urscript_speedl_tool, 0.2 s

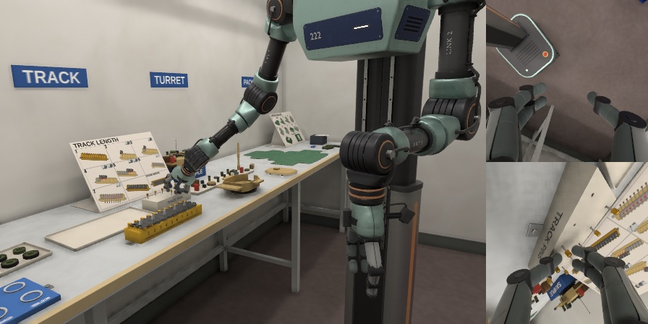R -292 375 1348, -52 64 56, -82 -57 -10, 14, tips 0 -16 146, 12 15 147, -12 15 146. L 218 338 585, 4 100 2, -6 2 -100, 62, tips 0 40 146, 12 -39 147, -12 -39 147. Base. Camera 441, 0 20 98, 100 3 0

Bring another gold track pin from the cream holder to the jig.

speedl(in_tool([0.001, 0.004, -0.003, 0.00, 0.00, 0.00]), a=5) # right
rq_move(227) # right
set_thumb([0.000, 0.000, 0.000]) # right
set_index([0.000, 0.000, 0.000]) # right
set_middle([0.000, 0.000, 0.000]) # right
speedl(in_tool([0.000, 0.000, 0.000, 0.00, 0.00, 0.00]), a=5) # left
rq_move(131) # left
set_thumb([0.000, 0.000, 0.000]) # left
set_index([0.000, 0.000, 0.000]) # left
set_middle([0.000, 0.000, 0.000]) # left
set_base([0.000, 0.000, 0.00])
